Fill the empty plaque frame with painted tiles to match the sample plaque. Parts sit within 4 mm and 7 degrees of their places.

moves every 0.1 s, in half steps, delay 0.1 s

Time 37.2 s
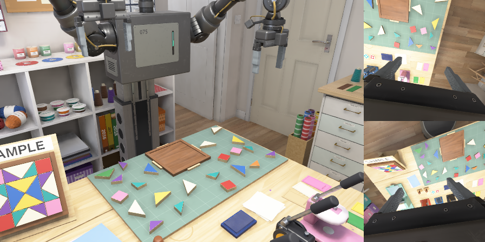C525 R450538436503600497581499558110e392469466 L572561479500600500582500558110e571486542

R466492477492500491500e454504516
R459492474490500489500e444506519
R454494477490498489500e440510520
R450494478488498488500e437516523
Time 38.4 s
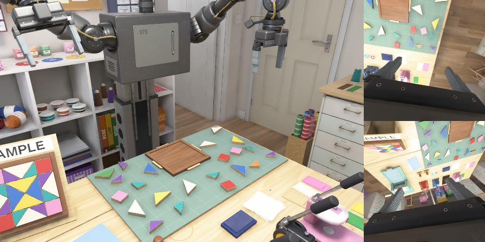C525 R423541422537589475574488566110e350486479 L572561479500600500582500558110e571486542

R498532490484484476500e442582505
R513532494484482474500e451588498
R530528495484480474500e460590488
R547526500481478473500e470594481
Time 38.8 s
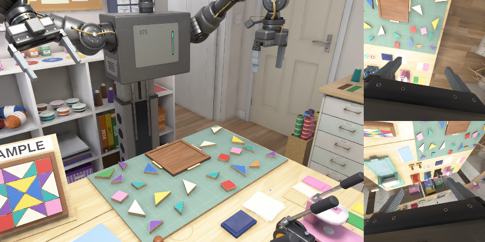C525 R424547420557577472562483577110e337504480 L572561479500600500582500558110e570486542

R562522506479476473500e482592475
R577514514477474473500e494594464
R590506520477472473500e509588454
R595498525478472475500e520578448
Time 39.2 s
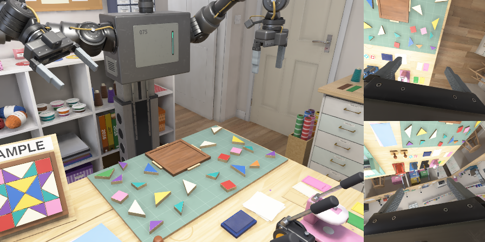C525 R438551422576559473542486589110e333524474 L572561479500600500582500558110e571486542

R576506516479476485500e526562451
R531530493485484505500e524542462
R490554473489490522500e521526470
R472564468491490530500e522520472
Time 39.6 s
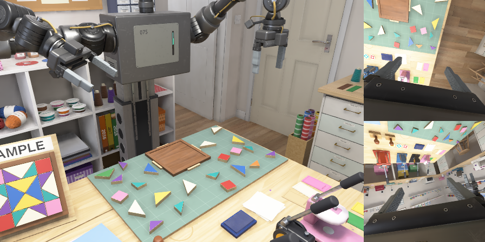C525 R450554424583551478528495596110e338538464 L573562479500600500582500558110e571486542

R469562471493488532500e526510471 Le500498500
R470558477493486534500e528504471
R466554479494484537500e531496467 Le498498500
R469550485496482537500e533492468
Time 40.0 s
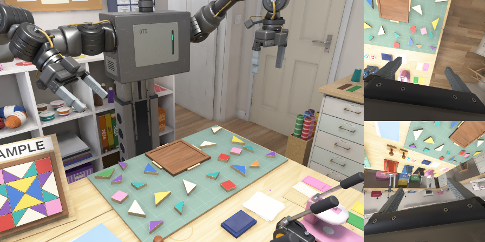C525 R444567418572567482519506598110e343541458 L572561479500600500582500558110e571486542

R488540500495476531500e539488467
R519532519496466527500e548480458
R544526533498460523500e557470454
R547522537497460521500e558462460
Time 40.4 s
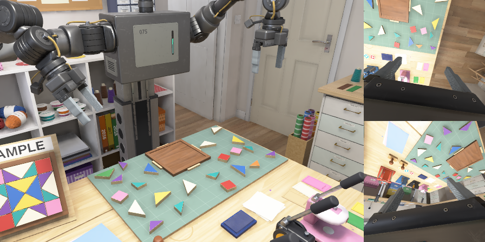C525 R444577418556583494493512599110e351538450 L572561479500600500582500558110e570485542

R538518536495460521500e555460465
R525512530495464521500e550456472
R514508526495468521500e547446480
R503506520493472521500e543442489
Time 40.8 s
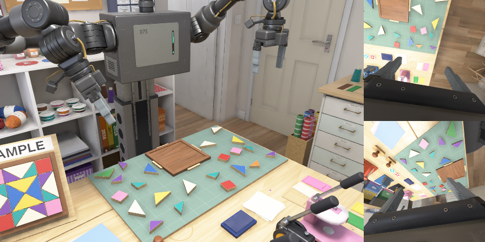C525 R451580425542590505464512592110e364529442 L573561479500600500582500558110e570485542

R496502515491474522500e539442494
R491498510493476521500e536444496
R487496504493480521500e533444501
R480494501493482519500e529448505
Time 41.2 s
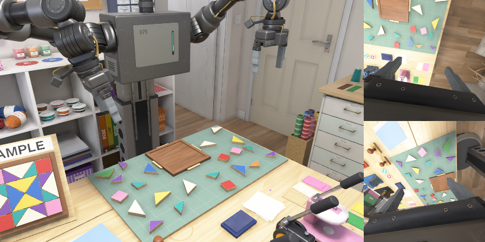C525 R450581428526596507445509583110e372517441 L573561479500600500582500558110e570486542

R478490500493484519500e524452508
R475488496495488517500e522452511
R475488496494490515500e518456511
R475488496494492515500e516460512
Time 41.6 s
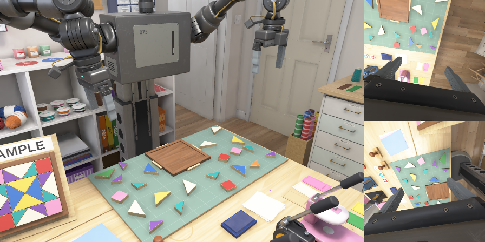C525 R445579427513599504436505576110e377506443 L572561479500600500582500558110e570486542

R477488496496494513500e514466512
R479488495496496511500e512470512
R483490497495496509500e510476511
R486492498497498509500e508480509
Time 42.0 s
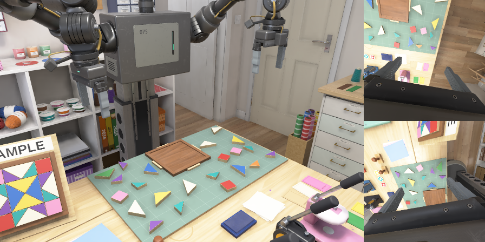C525 R440576426503600501432502573110e380498445 L573561479500600500582500558110e570486542

R489494498e507486507
R494496499500498502500
hold
hold
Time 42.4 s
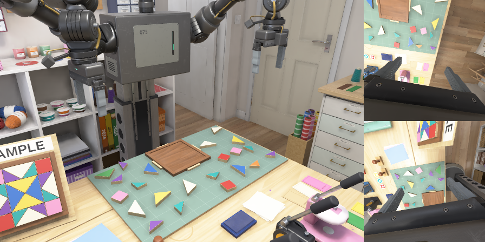C525 R438575426500600500431500572110e381495447 L573561479500600500582500558110e570486542

R507518515498498502460 L505526503500514500460
R515540532498496502460 L513558504500532500460
R524566547498494500460 L523592506500550500460
R528584550500492500460 L528614508500564500460
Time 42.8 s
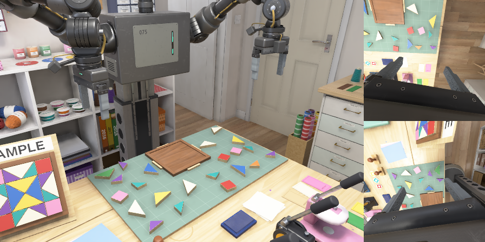C525 R440581431499600499429500571092e382496445 L574570480500600500590500544097e573488542

R524598547502490500460 L528626510498570500460
R519606540500488500467e532564460 L526626510498570500461e549576492
R513610530500490498500 L526624510500570500500e547590490
R509610521500490498500e526586463 L526624508500570498500e539594490
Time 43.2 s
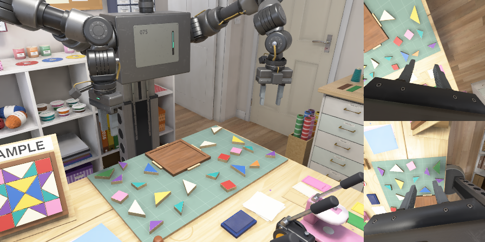C525 R445603440499600499424500565037e389507438 L580597482500600500600500493040e583502541

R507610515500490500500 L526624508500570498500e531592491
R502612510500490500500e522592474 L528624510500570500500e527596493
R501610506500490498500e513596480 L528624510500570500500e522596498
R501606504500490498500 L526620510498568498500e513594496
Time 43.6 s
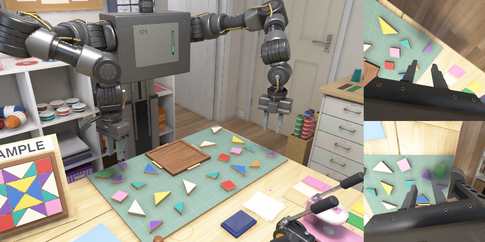C525 R446627443499600500419500559037e395525431 L586624484500600500583500444037e590523538

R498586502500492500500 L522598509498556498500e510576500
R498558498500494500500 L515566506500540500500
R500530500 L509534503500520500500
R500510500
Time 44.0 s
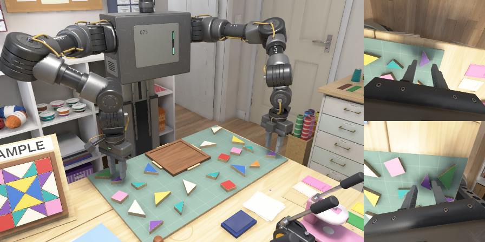C525 R446644443499600500416499555037e398539429 L590643485500600500557500418037e591539537

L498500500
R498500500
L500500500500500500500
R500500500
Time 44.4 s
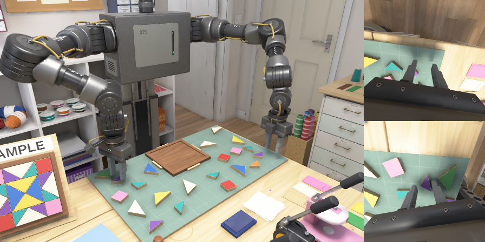C525 R446644443499600500416500555037e398541429 L590644485500600500556500417037e591540537

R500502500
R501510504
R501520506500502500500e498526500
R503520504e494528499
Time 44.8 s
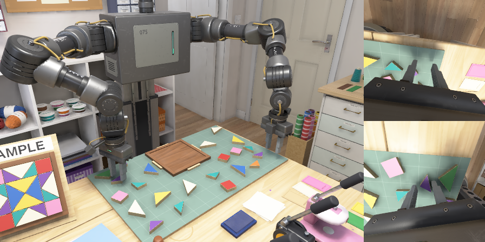C525 R446646444499600500416500555037e399541429 L590643485500600500556500417037e591540537

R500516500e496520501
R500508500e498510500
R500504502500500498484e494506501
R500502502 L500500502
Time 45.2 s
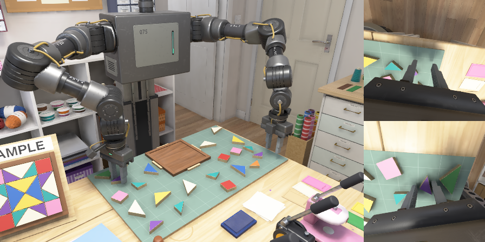C525 R446649444500600500417500555037e398546429 L590644485500600500556500417037e591540537

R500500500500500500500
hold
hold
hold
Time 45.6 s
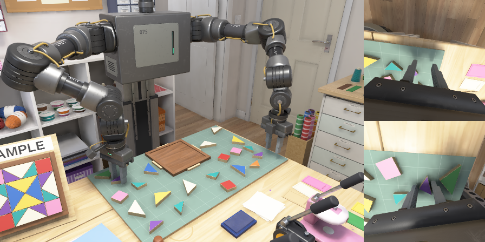C525 R446649444500600500417500555028e398546429 L590643485500600500556500417037e591540537

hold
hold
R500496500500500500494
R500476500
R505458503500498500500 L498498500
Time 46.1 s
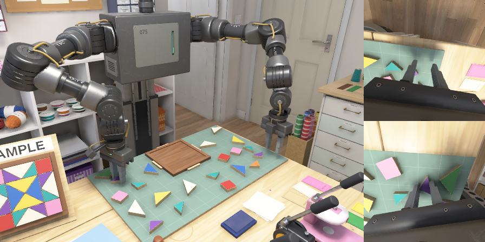C525 R446648444500600500417500555026e398546429 L590644485500600500556500417037e591540537

R523456515500492500500 L494492501500502498500
R545466527500486500500 L488486500
R572482541500478502500 L482490499500504500500
R594494555500472502500 L477498498
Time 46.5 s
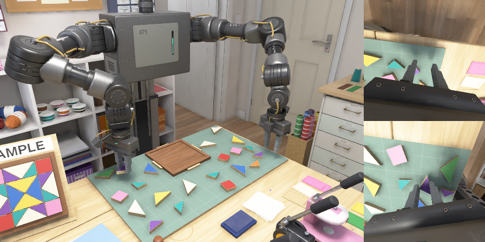C525 R453640448500600500413500549026e402541428 L588642485501600500555499417037e591539537

R603500560500468500500e632500505 L475502496500504500500
R605500562500468498500e632498515 L473500496500504500500
R603500560500468500500 L471498499500504500500
R599502559502468500500 L473500498500504500500
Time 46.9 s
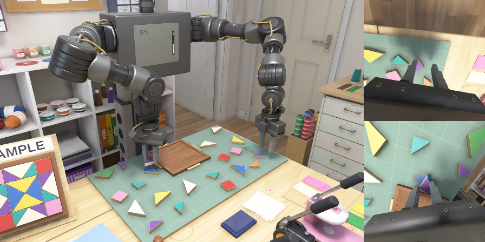C525 R475640461500600499404500527026e429541429 L583642484501600500553499415037e590539536

R583510549502474498500 L477506498500504500500
R558518535500482498500 L484514499
R529514518500490500500 L492512499
R509506505
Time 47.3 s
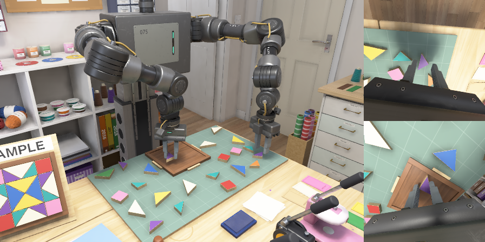C525 R491643470500600500401500510026e449544435 L578644484501600500551499414037e589540534

L498500500
hold
hold
hold
R498506498 L498512498500502500500
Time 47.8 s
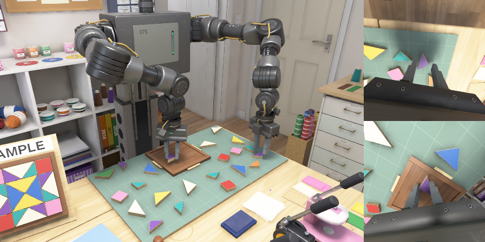C525 R491643470500600500400500510026e451545436 L578644484501600500551499414037e589540534

R498512498 L496524499
R498516498 L496524499500502502500
R500516498 L500516498
R500512500 L502508500
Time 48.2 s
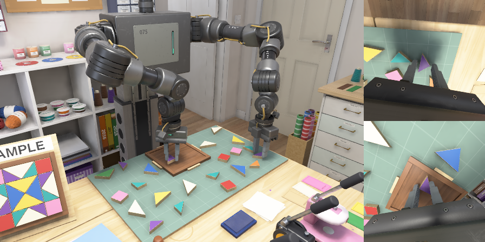C525 R491645470499600500400499510026e451547436 L578648484500600500550500413037e588543533

R500508500500500498510 L500504502500500500485
R498504500500500498504
hold
hold
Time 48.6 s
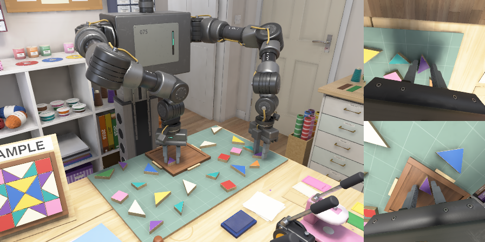C525 R491647470500600500400500510036e450548436 L578649484500600500550500413026e588544533

hold
L500498500500500500494
R500496502 L500496500
R500482500 L500478500
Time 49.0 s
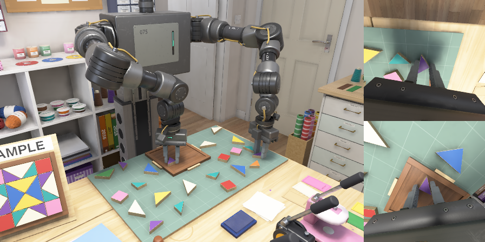C525 R491647470500600500400500510030e450548436 L578649484500600500550500413026e588544533

R500468498500500500519 L496458501500504500500
R497472484500504500500e491472495 L475456506500520500500
R495486470500510500500 L447466511500542500500
R490496449500516500500 L415482516500566498500e481464483
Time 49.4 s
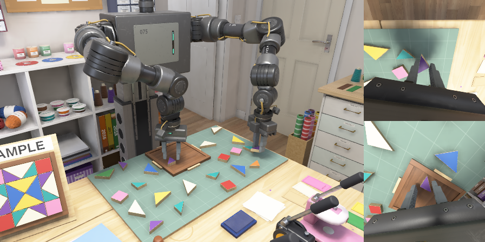C525 R491642468500600500401500512046e449544435 L574641485500600500540500408026e589539534

R485500432500522500500 L392494520500586500500
R484500426500524500500 L382500521502596500500
R486500427500522500500 L380500522502598500500
R486500429500522500500 L384500523500596500500e440482453
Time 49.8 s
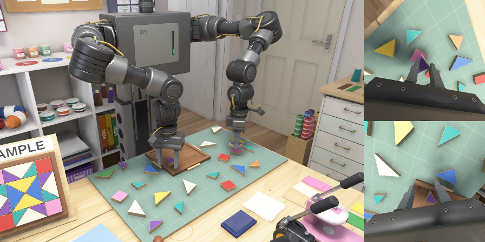C525 R488642456500600500403500525049e440543432 L554640488500600500485500401026e582533528

R487500431498522500500 L385500525500594500500
R486498429498524500500 L381500526500596500500
R486498429500522500500 L382500523500596500500
R486500427500522500500 L382500523502596500500
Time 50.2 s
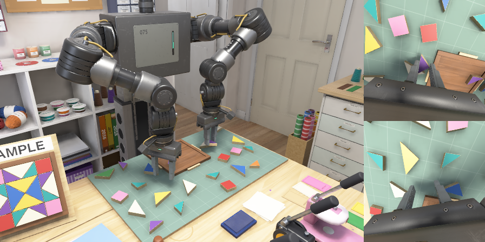C525 R485642438500600500410500544049e433543430 L525640494501600499418500443026e568530518

R487502431500522500500e487496496 L388502522502592500500e429526463
R489508445500518500500 L408510517500574502500e449544474
R495512458498514500500 L433518513500554502500e463550482
R498510478 L467514507500528500500e482538491
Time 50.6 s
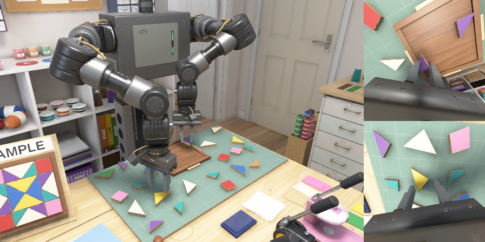C525 R482643425500600501417500556049e430542429 L503641498500600500400500502026e552534510

R501504494 L490506502500508500500e504526499
Le504510501
hold
R500498502
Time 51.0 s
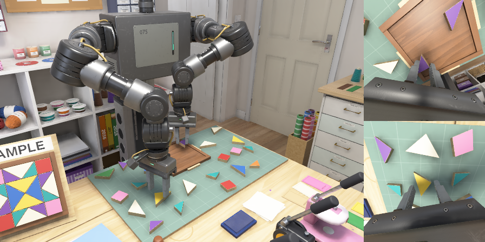C525 R482644423500600500418500558049e430544430 L501643498500600500400500510026e550540509

L500500502
R500502500
R500512500 L502506498
R500522502 L501512494
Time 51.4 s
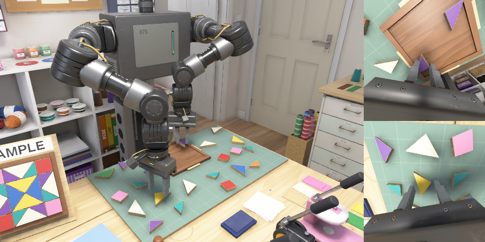C525 R482644423500600500418500558049e430544429 L501643499500600500400500510026e550540509

R502522502 L501514496
R500514500 L502514498
R500508500 L500512500
R500504500500500500484 L498508502498500500510
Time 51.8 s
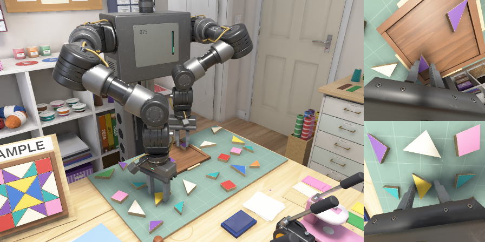C525 R482649423500600500418500558049e431547430 L501646498500600500400500510026e550542509

L500504500498500500504
L500500500500500500500
L500500500
hold
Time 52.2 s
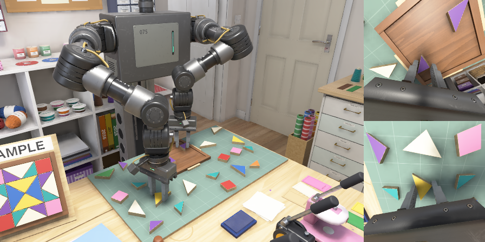C525 R482649423500600500418500558038e431547430 L501647498500600499400500510030e550543509

hold
R500494500500500500494 L500496500
R500476500 L500482502
R501458506 L505470503500500500515
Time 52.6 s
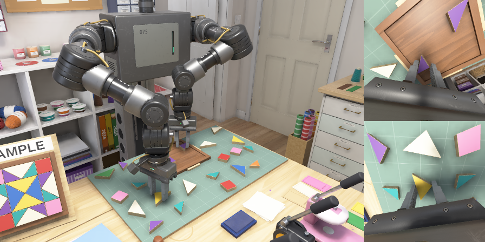C525 R482648423500600500418500558038e431547430 L501646498500600500400500510030e550543509

R507458529500504500500 L524474510
R518466558500508500500 L550486518
R529482592500512500500 L582496531
R538494621500516502500 L606500539
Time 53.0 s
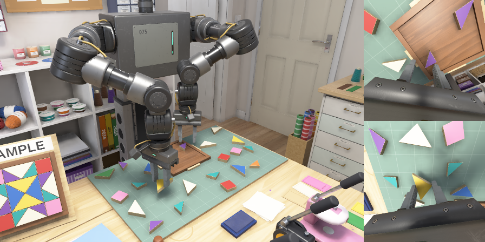C525 R485640432500600499421501561038e430542430 L508642501500600499400500510045e556539511

R542500631502516502500e565510516 L615500544
R542500635502516500500e577508524 L617500544e601484571
R538500634500518500500 L615500544e596484578
R537502628500518500500e594504541 L610500541e586488581
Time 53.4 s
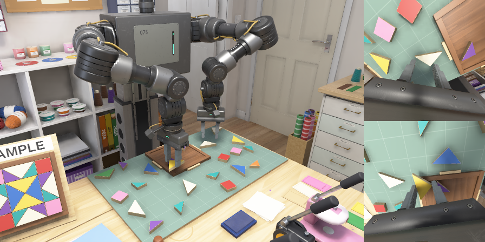C525 R494640460500600500429500570038e443544433 L533642510500600499400500510045e577537524

R531510604502514500500e586500541 L591508534
R522516573502510500500e560508533 L565514524e547516553
R508514539502506500500 L533512513e530524534
R500508512 L509504503e515520518
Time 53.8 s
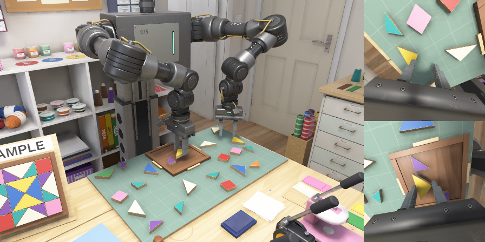C525 R499642480500600500436500577038e461545441 L551644517500600499400500510045e592537539

hold
hold
hold
hold
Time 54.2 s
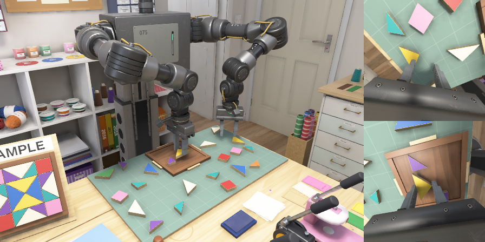C525 R499643480500600500436500577038e461546442 L551644516500600500400500510045e594539541

R500506498
R499512496
R500516498
R498516500 L500500500
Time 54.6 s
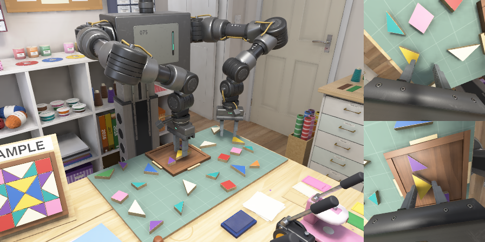C525 R499644480500600500436500577038e461547442 L551644516500600500400500510045e594539541

R498512502
R500508500498500500510
R500504500498500500504
hold
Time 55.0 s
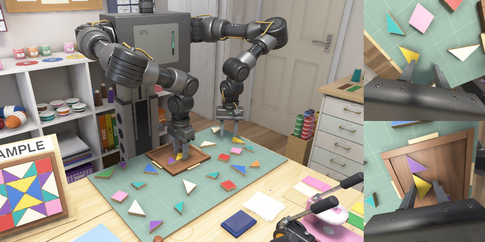C525 R499647480500600500436500577048e462549442 L551644516500600500400500510045e594539541

L500500500
hold
hold
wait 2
R500496500
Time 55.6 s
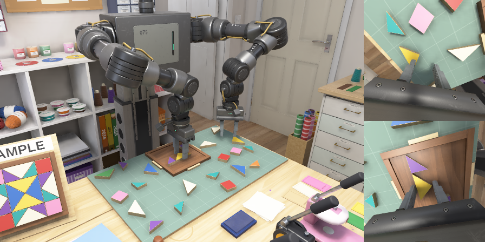C525 R499647480500600500436500577042e462550442 L551644516500600500400500510045e594539541

R500482500
R503470495500498500507
R519476479500482500500
R540488457502460500500
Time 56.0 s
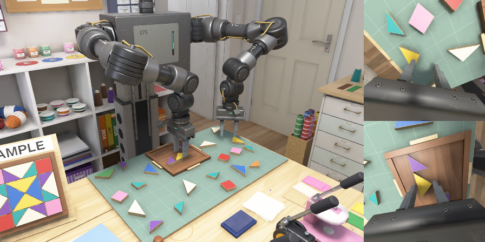C525 R499643480500600499436500577042e462547442 L551644516500600500400500510045e594539541

R566496430502436500500e515472508
R584498409500416500500
R591498400498408500500
R591500400500406500500
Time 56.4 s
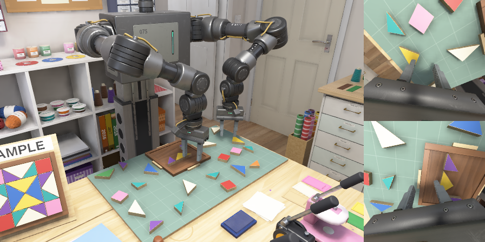C525 R512642466500600500409500542049e465541444 L551644516500600499400500510045e594539541

R589500402500410498500
R588502405500414498500
R572506421500428498500
R555512442498446498500
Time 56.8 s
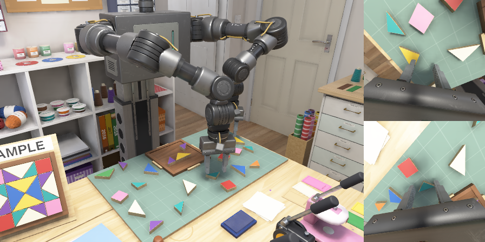C525 R529642447499600501402499483049e479542455 L551644516500600500400500510045e594539541

R531512469498470498500e533544543
R513506490498488498500e511528518
hold
hold
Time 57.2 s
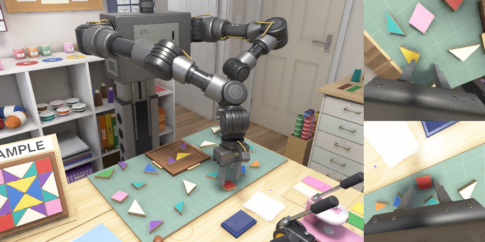C525 R539644437500600501413500451049e487550464 L551644517500600499400500510045e594539541

hold
hold
R500514500
R498524500
